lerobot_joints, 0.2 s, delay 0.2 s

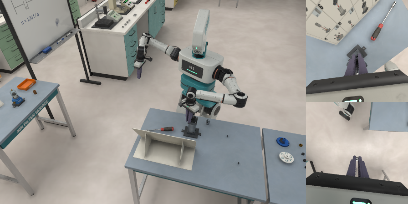R joints 141 71 -124 118 -77 100 -71, 375 -373 260, 5 -13 -99, 92 39 0, 9. L joints 99 49 -94 113 -84 90 58, 416 203 163, 0 0 -100, -10 -99 0, 10. Torso joints 364. Base. Camera 1392 861 1348, -52 -55 -65, -71 70 -3
{"right_j1.pos": 141.4, "right_j2.pos": 71.0, "right_j3.pos": -123.6, "right_j4.pos": 117.5, "right_j5.pos": -76.8, "right_j6.pos": 99.8, "right_j7.pos": -71.1, "right_grip.pos": 7, "left_j1.pos": 98.7, "left_j2.pos": 49.4, "left_j3.pos": -94.2, "left_j4.pos": 113.2, "left_j5.pos": -83.8, "left_j6.pos": 89.7, "left_j7.pos": 57.8, "left_grip.pos": 8, "t1.pos": 364.4, "forward.pos": 0.0, "left.pos": 0.0, "turn_left.pos": 0.0}

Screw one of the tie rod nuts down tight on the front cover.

{"right_j1.pos": 141.4, "right_j2.pos": 71.1, "right_j3.pos": -123.6, "right_j4.pos": 117.6, "right_j5.pos": -76.8, "right_j6.pos": 99.8, "right_j7.pos": -71.1, "right_grip.pos": 0, "left_j1.pos": 98.1, "left_j2.pos": 48.8, "left_j3.pos": -93.4, "left_j4.pos": 114.4, "left_j5.pos": -84.2, "left_j6.pos": 90.1, "left_j7.pos": 6.1, "left_grip.pos": 0, "t1.pos": 364.2, "forward.pos": -0.1, "left.pos": 0.0, "turn_left.pos": 0.0}
